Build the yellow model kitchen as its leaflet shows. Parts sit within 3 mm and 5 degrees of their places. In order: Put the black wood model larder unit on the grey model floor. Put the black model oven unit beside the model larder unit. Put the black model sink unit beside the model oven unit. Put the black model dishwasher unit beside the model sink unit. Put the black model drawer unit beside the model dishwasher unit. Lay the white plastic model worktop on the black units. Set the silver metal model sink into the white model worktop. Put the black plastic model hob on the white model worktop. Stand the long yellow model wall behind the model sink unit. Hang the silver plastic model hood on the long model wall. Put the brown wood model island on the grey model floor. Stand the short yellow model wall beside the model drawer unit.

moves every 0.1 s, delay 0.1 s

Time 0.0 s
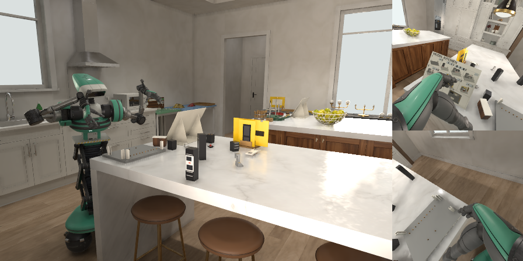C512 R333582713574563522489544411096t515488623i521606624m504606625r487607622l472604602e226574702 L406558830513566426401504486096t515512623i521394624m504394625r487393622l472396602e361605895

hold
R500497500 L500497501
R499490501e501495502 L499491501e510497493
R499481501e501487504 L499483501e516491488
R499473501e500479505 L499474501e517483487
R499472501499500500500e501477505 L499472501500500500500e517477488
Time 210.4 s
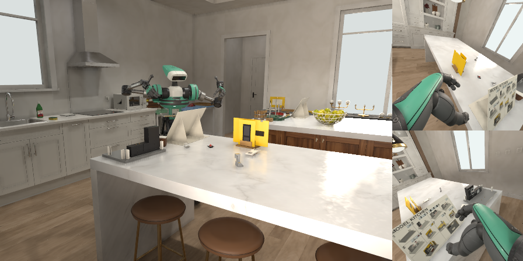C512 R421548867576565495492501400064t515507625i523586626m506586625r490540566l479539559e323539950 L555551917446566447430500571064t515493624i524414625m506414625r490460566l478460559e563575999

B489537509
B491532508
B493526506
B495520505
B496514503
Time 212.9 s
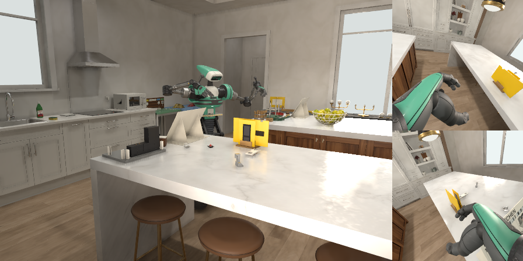C512 R533548869575565508510501400064t515507625i523586626m506586625r490540566l479539559e424539934 L657551942456566438418500558064t515493624i524414625m506414625r490460566l478460559e647575999

B511504504
B518506505
B523508507
B528510509
B532512511
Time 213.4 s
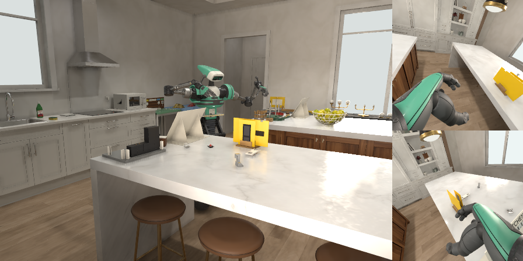C512 R545548861575565510512501401064t515507625i523586626m506586625r490540566l479539559e433539926 L667551937458566437417500556064t515493624i524414625m506414625r490460566l478460559e653575999

B535512512
B539513512
B542514513
B545515514
B546516515
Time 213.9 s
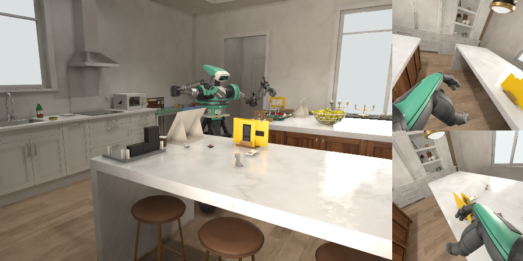C512 R568548848575565513517501401064t515507625i523586626m506586625r490540566l479539559e453539908 L686551929461566436414500552064t515493624i524414625m506414625r490460566l478460559e667575999

B547517516
B548517516
B547517516
B547516515
B545516515
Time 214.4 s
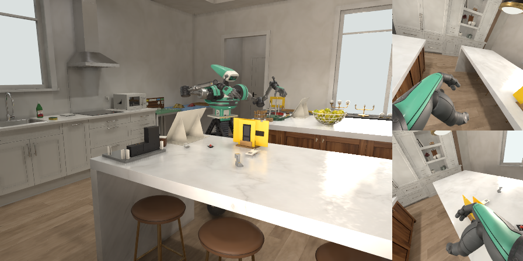C512 R596548834574565518522501403064t515507625i523586626m506586625r490540566l479539559e478539887 L710551922465566433412500547064t515493624i524414625m506414625r490460566l478460559e685575999

B544515514
B541514513
B538513512
B533512511
B529510510
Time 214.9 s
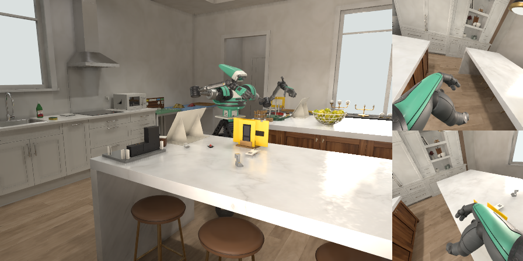C512 R620548823573565521527501404064t515507625i523586626m506586625r490540566l479539559e500539871 L730551916467566432410500543064t515493624i524414625m506414625r490460566l478460559e700575999

B525508508
B520507506
B515505505
B510503503
hold
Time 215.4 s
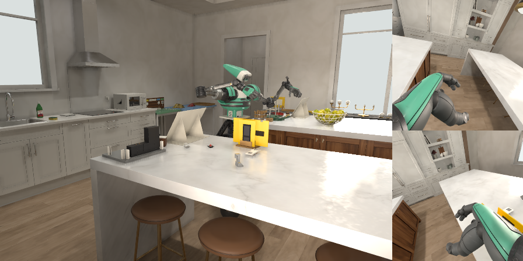C512 R630548819573565522529501404064t515507625i523586626m506586625r490540566l479539559e510539864 L738551914469566431409500541064t515493624i524414625m506414625r490460566l478460559e707575999

B503500501
B506500502
B511500503
B516501504
B521501506
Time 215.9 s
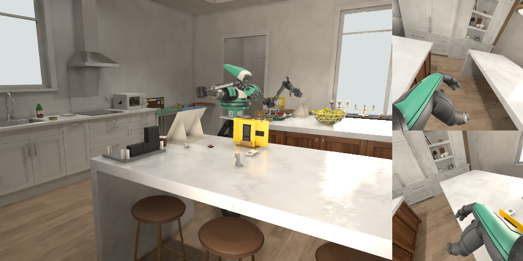C512 R632548817573565523529501404064t515507625i523586626m506586625r490540566l479539559e514539860 L739550913470566431409500540064t515493624i524414625m506414625r490460566l478460559e709575999

B526501507
B530500508
B533501509
B536501510
B540501510
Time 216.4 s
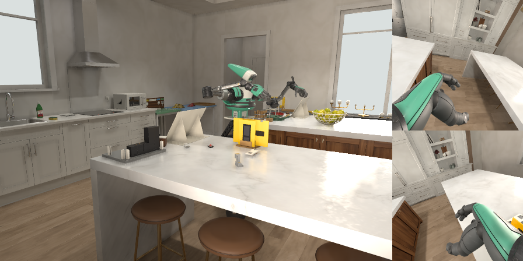C512 R649548805572565525532501405064t515507625i523586626m506586625r490540566l479539559e527539846 L753550905472566430407500537064t515493624i524414625m506414625r490460566l478460559e718575999

B543501511
B545502512
B546502513
B547501513
B548501513
